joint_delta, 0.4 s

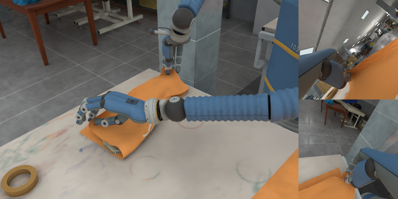R joints 128 -8 32 76 132 80 -29, 717 -112 75, 11 7 -99, -18 -98 -9, 0, tips 28 73 196, 37 94 200, 7 88 198, -22 83 193. L joints 82 30 86 58 -4 6 -96, 1068 191 63, 66 -18 -73, -63 39 -67, 10, tips 34 -87 187, 38 -109 202, 7 -138 199, -22 -139 194. Torso joints 120. Camera 1019 1027 737, -14 -81 -58, -98 21 -6

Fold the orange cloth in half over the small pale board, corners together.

R612524555629435431425500t502523490i499482494m500495498r500500500 L584558412559540460527490t501496498i500512497m500500500r500500500
